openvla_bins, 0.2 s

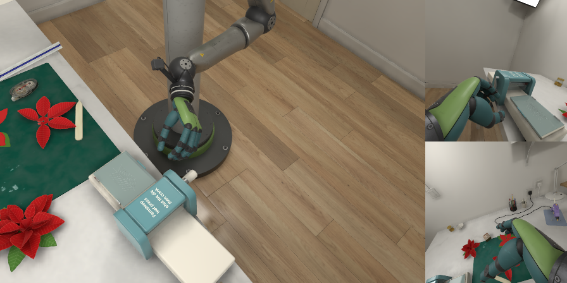R -407 -333 634, 21 97 10, -97 22 -12, 96, tips 15 -12 123, 21 106 124, 4 106 125, -13 107 122, -28 104 102. L -111 21 797, -50 87 3, -71 -43 55, 30, tips 15 -24 125, 21 -69 126, 4 -69 125, -13 -69 122, -27 -71 109. Camera 1494, 8 -56 -82

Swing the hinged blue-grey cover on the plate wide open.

128 128 128 128 128 128 255 128 128 128 128 128 128 128 128 128 128 128 128 128 128 128 110 128 134 145 113 139 78 128 128 128 128 128 128 128 128 128 128 128 128 128 128 128
